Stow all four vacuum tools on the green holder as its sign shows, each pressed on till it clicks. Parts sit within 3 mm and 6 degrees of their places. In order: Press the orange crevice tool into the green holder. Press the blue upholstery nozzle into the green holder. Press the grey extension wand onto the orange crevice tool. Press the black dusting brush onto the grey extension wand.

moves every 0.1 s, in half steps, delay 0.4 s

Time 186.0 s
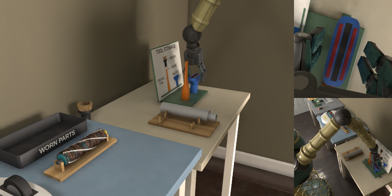C520 R562591587517594530587500451070e606436532

R475454478492470492500e534480508
R475470483492466492500
R477472483493464491500
R473470482493464491500
R475474483492464492500
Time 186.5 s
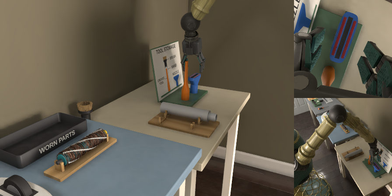C520 R558576582516594530591497459070e613428528

R475474483492464492500
R477472483492464492500
R476472481492464492500
R478476480493464491500
R480480480493464491500
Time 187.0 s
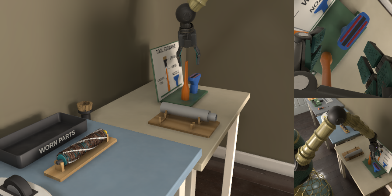C520 R551568577514595528599487493070e620426533

R482482481492464492500
R485482480494464493500
R490484478494464493500e509500508
R491488476494464493500
R492490477494462493500
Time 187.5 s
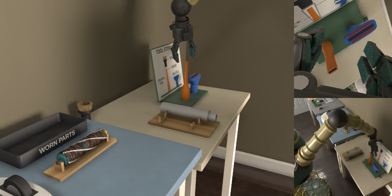C520 R544562572513596526594479528070e625427538

R495492476495462491500
R495494476496464494500
R496494474496464494500
R499494473494464493500
R500496474494464493500
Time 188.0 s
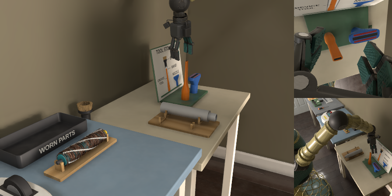C520 R541558567511596525576476560070e629427542

R501498477496462494500
R502500475496462494500
R504500471496464494500
R506500472496464494500
R505502474496462494500e509504508
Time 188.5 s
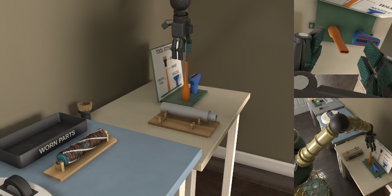C520 R540556560509597524549475583070e632429546

R505502474496462494500
R507502473496464494500
R508504471496464494500
R508506471497462497500
R510508472497462497500
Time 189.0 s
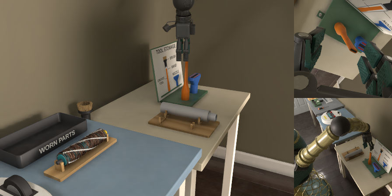C520 R541557553506597523514476596070e635430549

R511506470496464494500
R510506472496464494500
R510508472496462494500
R510508472495462496500
R510508472495464496500
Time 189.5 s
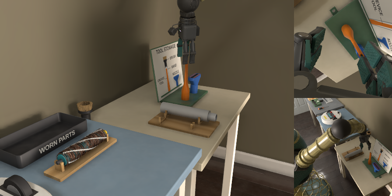C520 R543558545503598522478480595070e638432553

R510508472498464495500
R510510472498462495500
R511510470497462497500e502508510
R510508472497464497500e501506507
R509508474498464495500
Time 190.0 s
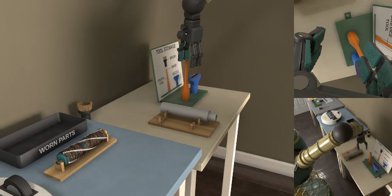C520 R546560537501598518445485582070e640436557

R507510473498462495500
R507510473497462497500
R509510474497462497500
R507510473498462495500
R506510472498464495500
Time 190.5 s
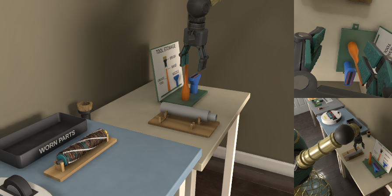C520 R549563530499599516419490558070e640438559

R507512475497464497500
R507512475497462497500
R507510475499462497500
R504512476499462497500
R505512474499462497500
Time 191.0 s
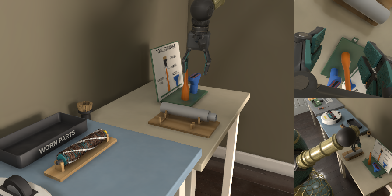C520 R551566522498599514403495525070e640442562

R504514476499462497500
R503514477499464497500
R501514477499464497500
R500516476500462500500
R499518478500462500500
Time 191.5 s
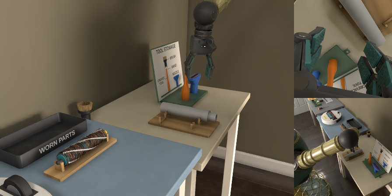C520 R552569515496599511401498489070e638446564

R501516478500462500500
R501516478500462500500
R498516480500462500500
R498518480500462500500
R499520478500464500500
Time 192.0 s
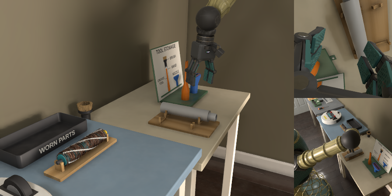C520 R552574509494599509411499454070e634449566

R498522480500464500500
R495526482500464500500
R489542491500472500500
R483552499500484500500
R488538502
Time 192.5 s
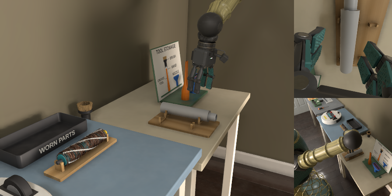C520 R552579504492599507433500426070e630453566

hold
hold
hold
hold
hold
